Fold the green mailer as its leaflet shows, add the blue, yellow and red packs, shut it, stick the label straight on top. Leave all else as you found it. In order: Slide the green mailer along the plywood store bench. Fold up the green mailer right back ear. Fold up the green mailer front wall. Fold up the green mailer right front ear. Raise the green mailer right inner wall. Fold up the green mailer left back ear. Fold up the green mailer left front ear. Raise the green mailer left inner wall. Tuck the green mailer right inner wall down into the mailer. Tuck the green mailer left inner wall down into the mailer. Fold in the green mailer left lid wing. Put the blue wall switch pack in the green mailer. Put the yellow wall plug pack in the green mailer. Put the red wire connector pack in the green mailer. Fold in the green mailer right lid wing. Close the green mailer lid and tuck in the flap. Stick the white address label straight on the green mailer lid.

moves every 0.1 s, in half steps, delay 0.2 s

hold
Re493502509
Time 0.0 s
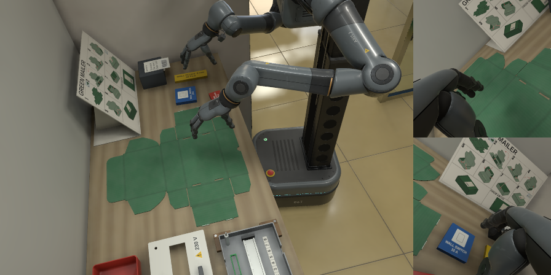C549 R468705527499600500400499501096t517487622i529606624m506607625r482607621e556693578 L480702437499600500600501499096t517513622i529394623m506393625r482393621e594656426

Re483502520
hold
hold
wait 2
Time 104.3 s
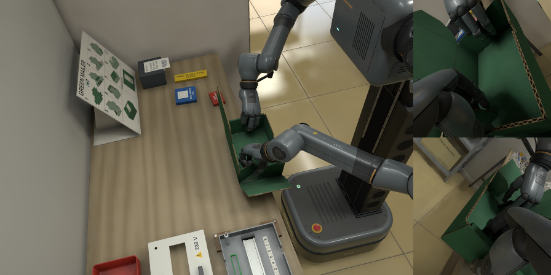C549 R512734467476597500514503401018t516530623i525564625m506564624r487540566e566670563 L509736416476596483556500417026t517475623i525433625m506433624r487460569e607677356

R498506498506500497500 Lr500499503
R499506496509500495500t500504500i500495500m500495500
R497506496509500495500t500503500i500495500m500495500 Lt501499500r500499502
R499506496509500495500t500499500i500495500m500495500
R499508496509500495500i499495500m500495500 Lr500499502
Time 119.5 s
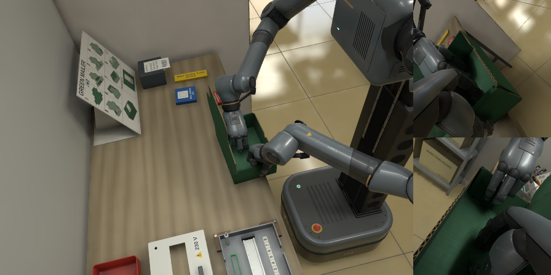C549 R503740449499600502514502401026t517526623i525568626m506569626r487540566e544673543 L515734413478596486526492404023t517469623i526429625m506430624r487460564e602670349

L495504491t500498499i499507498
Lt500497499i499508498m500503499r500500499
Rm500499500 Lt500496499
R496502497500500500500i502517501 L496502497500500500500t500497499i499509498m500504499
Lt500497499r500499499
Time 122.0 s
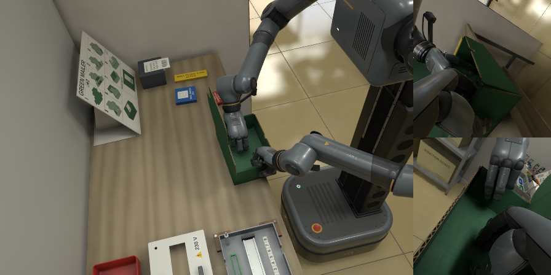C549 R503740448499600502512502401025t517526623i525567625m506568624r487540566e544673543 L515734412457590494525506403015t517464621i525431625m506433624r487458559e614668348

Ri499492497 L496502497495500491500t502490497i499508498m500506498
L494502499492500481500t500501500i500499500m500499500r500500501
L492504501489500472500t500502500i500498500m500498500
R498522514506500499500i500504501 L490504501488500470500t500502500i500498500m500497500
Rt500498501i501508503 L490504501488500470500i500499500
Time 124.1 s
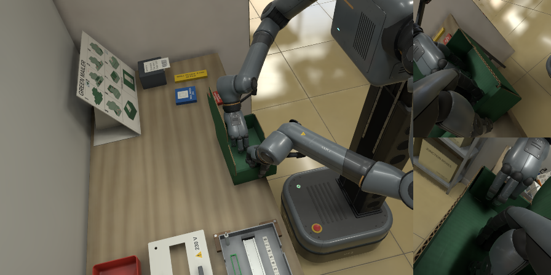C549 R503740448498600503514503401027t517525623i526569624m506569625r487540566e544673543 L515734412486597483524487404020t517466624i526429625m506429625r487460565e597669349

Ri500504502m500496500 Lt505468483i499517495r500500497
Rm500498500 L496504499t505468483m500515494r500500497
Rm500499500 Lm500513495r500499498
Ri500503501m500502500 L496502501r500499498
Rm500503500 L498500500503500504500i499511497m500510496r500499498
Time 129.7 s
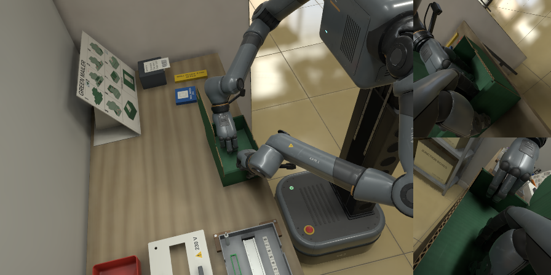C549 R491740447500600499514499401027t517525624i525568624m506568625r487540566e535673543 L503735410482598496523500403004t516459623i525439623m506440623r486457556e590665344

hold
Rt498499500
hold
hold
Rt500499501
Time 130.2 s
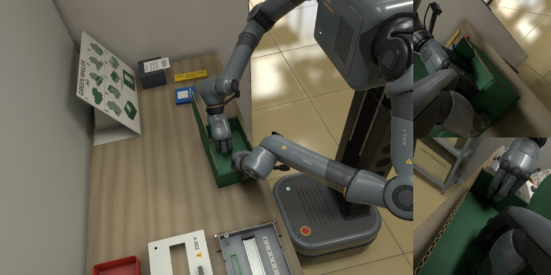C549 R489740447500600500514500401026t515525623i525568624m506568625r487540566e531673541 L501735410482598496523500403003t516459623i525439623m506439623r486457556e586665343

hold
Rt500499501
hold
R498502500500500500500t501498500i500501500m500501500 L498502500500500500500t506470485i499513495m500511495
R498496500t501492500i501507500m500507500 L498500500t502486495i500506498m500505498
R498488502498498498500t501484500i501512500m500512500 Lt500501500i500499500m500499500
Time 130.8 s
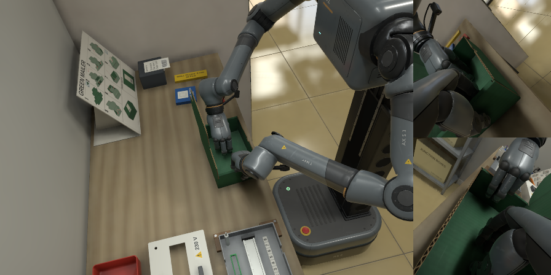C549 R489740447500600500514500401026t516525624i525568624m506568625r487540566e531672542 L501735409481598496523500403003t516459623i525439623m506439623r486457556e586665343

R497480504496496497500t501481499i501516500m500516500 L498498500
R497478504498494500500t500483499i502517500m500517500 L500498500t500501500i500498500m500499500
R499486504t500485500i502517500m500518500 L500496500t500501500i500498500m500498500r500499500
Rt500487500i501512500m500515500 L500496500t500503500i500496500m500496500
Ri501509500 L500466500502498498500t500516500i501490501m500489501r500501504
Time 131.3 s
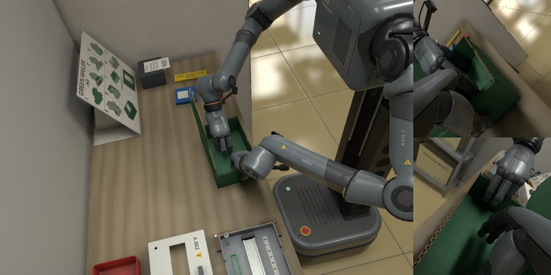C549 R488737447500600499517499401062t517506623i527585625m506585625r487540566e530671543 L501734409481598495523500403008t516462623i525437624m506438623r486457556e586665343

L502422502506494497500t501521500i501484501m500484501r500501505
L503402504513486492500r500503507
R500500500498500500500m500501500 L505406505518480488500i501493500m500494500r500502506
R502500498 L505420505522476487500i500499500m500501500
R505500495 L506436503524476485500i500502500m500502500r500500503
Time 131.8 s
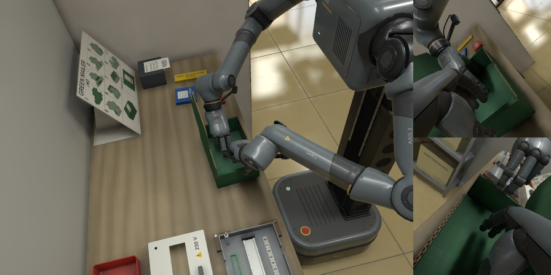C549 R488736447500600499517499402090t517493623i528600625m506599625r487540566e530671543 L501718410486599501530505405044t517482623i527421625m506421624r487459562e587660339

R505500493 L504450501524476485500
R505500493 L502456500524474485500i500502500
R505500495 L502462500524474485500
R505500495 L500466498524474485500
R505500493 L497466496524474485500
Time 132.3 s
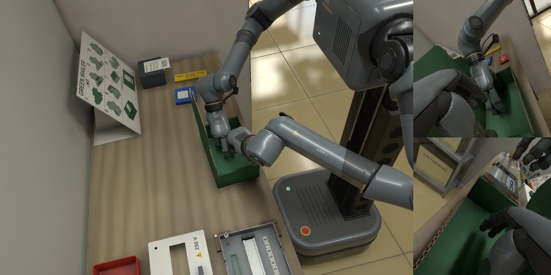C549 R489736446501600498517498402090t517493623i528600625m506600625r487540566e530671543 L503702411496598521553520418045t517484623i526422625m506422624r487460566e592655336

R505500493 L495466491522476485500
R505500493 L490464485522476487500
R507500493 L483458476524474487500
R507500493 L469456462524474485500
R505500495 L454456448522476487500
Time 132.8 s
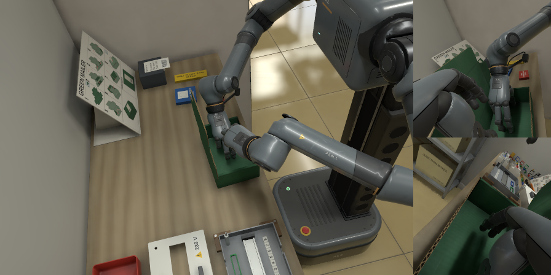C549 R491736444501600498517498401090t517493623i528600625m506600625r487540566e530672542 L501692410501591542574527438045t517484623i526422625m506422624r487460566e598653335

R503500494 L446470438522476487500
R505500493 L442488436524474485500
R505500493 L447508443524474485500
R505500495 L454524452522474487500
R505500495 L461536461522474487500
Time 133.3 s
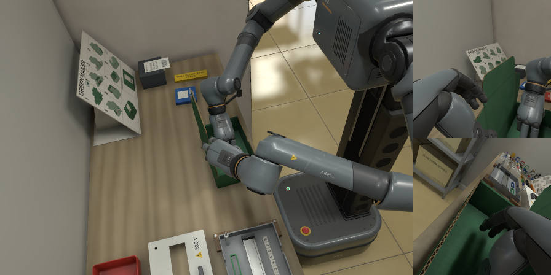C549 R492736442501600498517498402090t517493623i528600625m506600625r487540566e530672541 L488684395501579561589527464045t517484623i526422625m506422624r487460566e597654336

R505500495 L466540469522476487500
R505500495 L469544474522474487500
R505502493 L473546478522474487500
R505508495 L476550485524474485500
R502516498 L475552491524474485500
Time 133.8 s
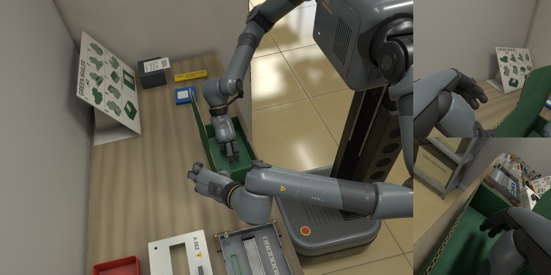C549 R493736441500600498517498402090t517493623i528600625m506600625r487540566e530673540 L479692387495566575597521489045t517484623i526422625m506422624r487460566e594661340

R502520500 L474554497522474487500
R500522500 L475556507522474487500
R500522502 L474556531520478488500
R500522502 L474554557517480490500
R500522502 L482536548511486493500
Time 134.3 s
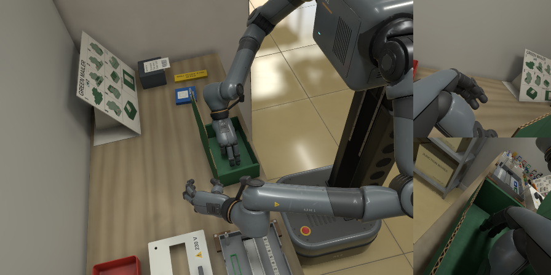C549 R494740440501600498517498402090t517493623i528600625m506600625r487540566e531674539 L471706385483549586599507516045t517484623i526422625m506422624r487460566e592669346

Rt500502501 L491516521
Rt500503501
Rm500503501 L496502499
hold
Rt500504501
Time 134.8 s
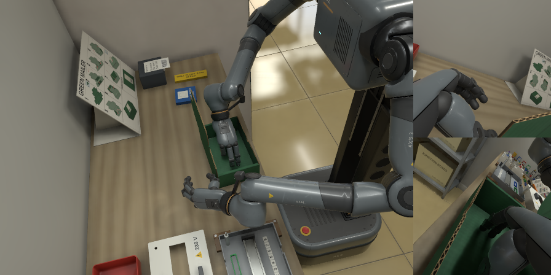C549 R494741439500600497517497402091t517492623i528600625m506598624r487540566e531675538 L468713394477542588597500526045t517484623i526422625m506423624r487460566e589674350

Rm500504501 L511502495
Rt499504501 L531502492500502500500
Rt499505501m500504501 L545502496e542486485
Rm500505501 L550500504e544484486
L544500518t500502500
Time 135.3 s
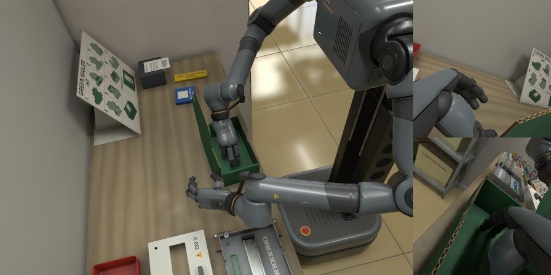C549 R494741440500600497517497402091t517492623i528600625m506599624r487540566e531675538 L471713393477542588597501525044t517483623i526422625m506423624r487460566e592673350

L539500529t500503501
R499522504t499505501 L529498538t500505501
Rt499506501m500506500 L518496547
L504490549t501508501
L490484549
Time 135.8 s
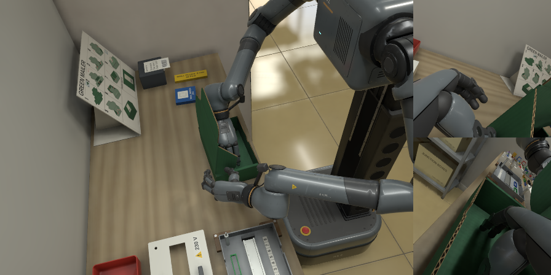C549 R494741440500600497517497402091t517492623i528600625m506599625r487540566e531675538 L483713398477542588597501525040t516479623i526422625m506423624r487460566e602670347

L478480548t501506500
Rt500506502 L470482544
Rt500507502 L474488529t502501500
Rm500506501 Lt502499500
L494500501t502497500
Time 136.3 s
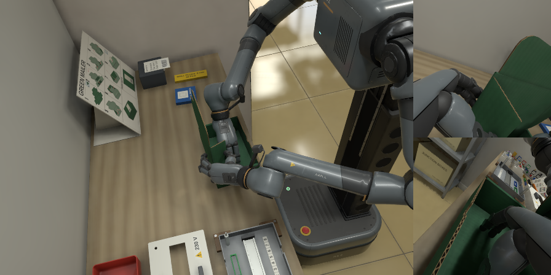C549 R494741440500600498517498401090t517493623i528600625m506600624r487540566e531675538 L481708411478542588597501524049t516488624i526422625m506423624r487460566e601675352

hold
Lt502496500
Rm500506500 Lt501499500i500502500m500502500
Li500505500m500505500
Rt500506501 L494502501
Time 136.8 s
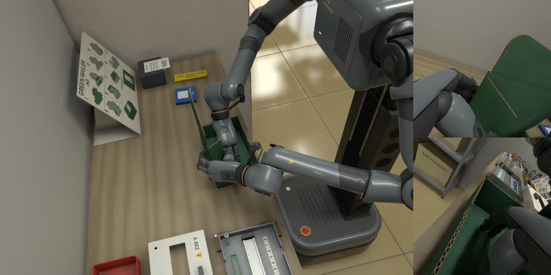C549 R494741440500600497517497402090t517494624i528600625m506600625r487540566e531675538 L480708412477542588597501525048t517487624i526422625m506423624r487460566e600676353

L494502503t500501500i500505500m500505500
L494502503t500500499i500505500m500505500
Lt500499500i500505500
L494502503t500499500i500505500m500505500
Li500502500m500505500
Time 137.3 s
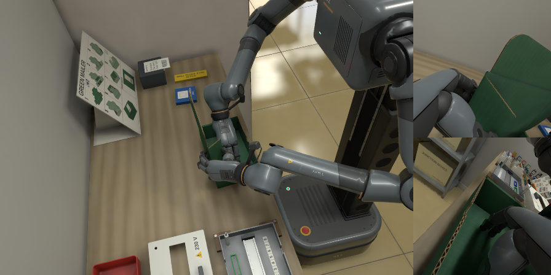C549 R494741440500600498517498401091t517493624i528600625m506601624r487540566e531675538 L479707413477542588597501525041t516488623i526430625m506430624r487460566e600677354

L496502503i500499500
Rm500503500 L496502503t501493500i500503500m500501500
Rt499507501 L496500503t502478497i499510497m500507497r500500498
L494500503t504466492i499517495m500513494r500500497
Rm500502501 Lt504465489i499517493m500516492
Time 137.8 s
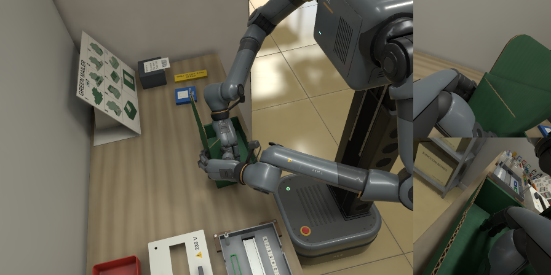C549 R494741440500600498517498401091t517493623i528600625m506602624r487540566e531675538 L479707414477542588597501525035t516485623i525433625m506434625r487460566e599678355

L494500501t502478493i499513495m500513494r500500497
R501522504500500498500m500501501 L496500499t501483493i499515495m500515494r500500497
L496500501t501488496i499512497m500513496
Rm500500501 L496500503t501491498i499510498m500511497r500500497
L495500505t501487495i499511496m500511495
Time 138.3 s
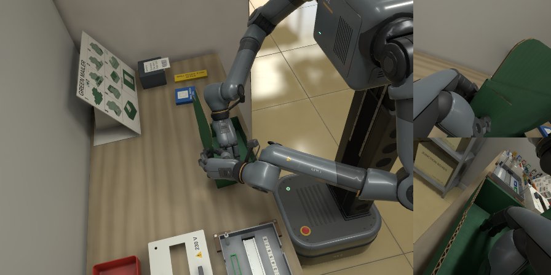C549 R494741440500600498517498401091t517493623i528600625m506602624r487540566e531675538 L478707415477542588597501525003t517463620i524444622m506443621r487459562e599678356

Rt500508502 Lt502482493i499512495m500513494r500499497
Rm500500501 L495502509t502478491i499513494m500514493
Rt500509502 Lr500499498
Rm500500501 L497500510t503474489i499517493m500517491r500499498
R501522504m500500501 Lr500499499
hold
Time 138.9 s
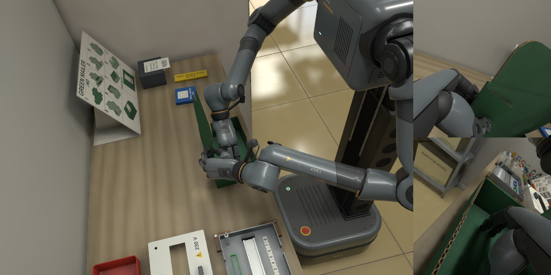C549 R494741440500600497517498401092t517492623i528600625m506601624r487540566e531675538 L478707414477542588597501525002t516465621i524447623m506446622r487458558e599679356

Rt500510502m500500501
hold
R501522504 L497502510
Rm500499501
Rt499511502
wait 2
R498502502500500500500
Rt499512502
hold
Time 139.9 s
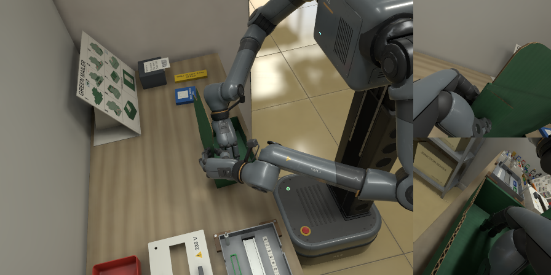C549 R493741440500600498516498401091t517492623i528600625m506601624r487540566e531675538 L478707414477542588597501525002t516466621i524448623m506447623r486458557e599679356

R500504500t500506501
Rt500505501
R500500500500500500500t500503501m500500499
Rt500502500
Rt501500500
